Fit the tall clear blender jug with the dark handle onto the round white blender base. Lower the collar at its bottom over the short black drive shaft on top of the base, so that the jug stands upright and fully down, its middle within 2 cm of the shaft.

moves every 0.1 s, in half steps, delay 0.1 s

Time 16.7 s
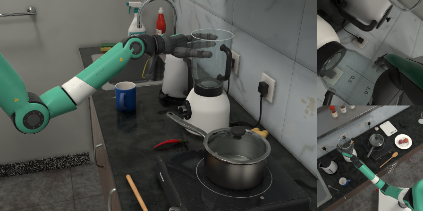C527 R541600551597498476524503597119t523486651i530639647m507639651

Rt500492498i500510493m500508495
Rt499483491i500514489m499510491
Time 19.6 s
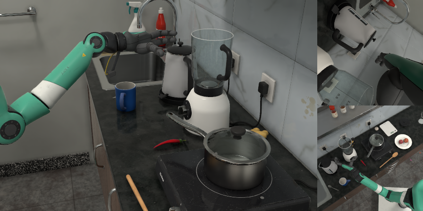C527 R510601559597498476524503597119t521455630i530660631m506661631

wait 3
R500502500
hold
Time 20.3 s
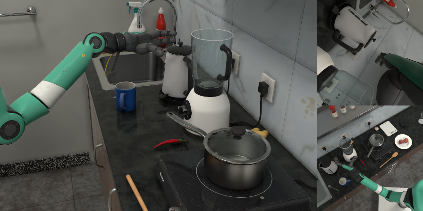C527 R510601559597498476524503597119t521455630i530660631m506661631

hold
hold
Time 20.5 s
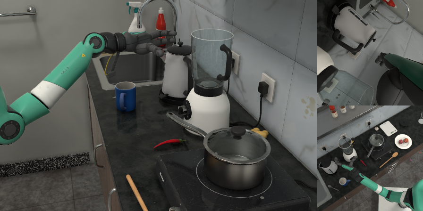C527 R510601559597498476524503597119t521455630i530660631m506661631

hold
hold
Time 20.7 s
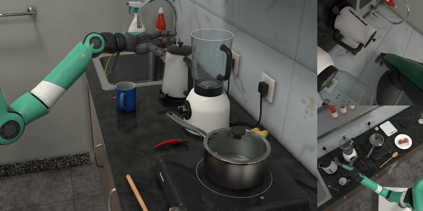C527 R510601559597498476524503597119t521455630i530660631m506661631

hold
hold
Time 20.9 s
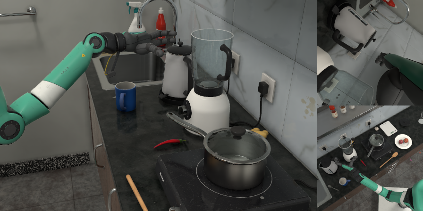C527 R510601559597498476524503597119t521455630i530660631m506661631

done
